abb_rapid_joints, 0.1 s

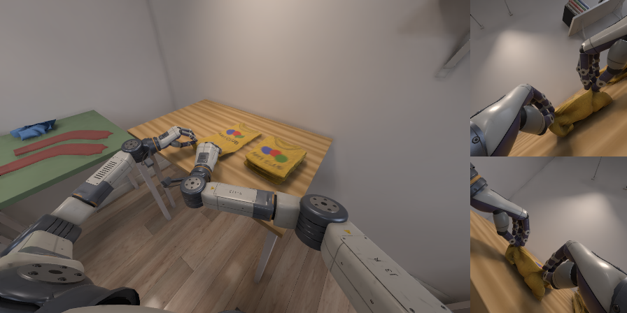R joints 66 -17 -92 77 -22 -84 86, 569 266 58, 78 10 -61, 59 17 79, 0, tips 15 40 125, 20 54 126, 3 55 126, -13 47 122, -28 49 109. L joints 18 56 -8 84 140 -41 -80, 622 372 57, 61 -53 -59, -45 37 -81, 0, tips 17 -44 121, 21 -58 125, 4 -55 124, -12 -52 121, -27 -54 109. Torso joints 533. Base. Head 17 40. Camera 131 25 454, 73 23 -65, 30 -96 0
T_ROB_R: MoveAbsJ [66.5,-16.9,-91.9,76.9,-22.3,-83.5,85.9], vmax, fine, tool0;
T_ROB_R: g_MoveTo 0.0;
T_ROB_R: Set_thumb [15.3,39.7,124.8];
T_ROB_R: Set_index [19.7,53.9,126.3];
T_ROB_R: Set_middle [3.4,55.1,125.9];
T_ROB_R: Set_ring [-12.6,47.2,122.0];
T_ROB_R: Set_little [-27.7,49.1,109.5];
T_ROB_L: MoveAbsJ [17.7,56.2,-8.3,83.8,139.9,-41.4,-79.6], vmax, fine, tool0;
T_ROB_L: g_MoveTo 0.0;
T_ROB_L: Set_thumb [16.7,-44.5,121.1];
T_ROB_L: Set_index [21.0,-57.7,125.4];
T_ROB_L: Set_middle [3.9,-54.8,123.8];
T_ROB_L: Set_ring [-12.2,-51.8,121.1];
T_ROB_L: Set_little [-27.4,-54.2,109.3];
Set_torso [532.6];
Set_base [0.0,0.0,0.0];
Set_head [17.2,40.2];

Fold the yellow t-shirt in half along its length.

T_ROB_R: MoveAbsJ [65.6,-17.1,-91.7,77.8,-21.5,-83.5,85.3], vmax, fine, tool0;
T_ROB_R: Set_thumb [17.0,62.3,115.3];
T_ROB_R: Set_index [19.6,39.9,121.0];
T_ROB_R: Set_middle [4.1,47.9,122.4];
T_ROB_R: Set_ring [-12.6,47.1,122.0];
T_ROB_L: MoveAbsJ [15.4,57.5,-7.2,84.7,140.1,-41.6,-79.2], vmax, fine, tool0;
T_ROB_L: Set_thumb [17.4,-54.2,117.4];
T_ROB_L: Set_index [20.1,-46.7,121.1];
T_ROB_L: Set_middle [4.1,-52.6,122.8];
T_ROB_L: Set_ring [-12.2,-52.6,121.1];
T_ROB_L: Set_little [-27.3,-54.1,109.3];
Set_head [17.1,40.1];
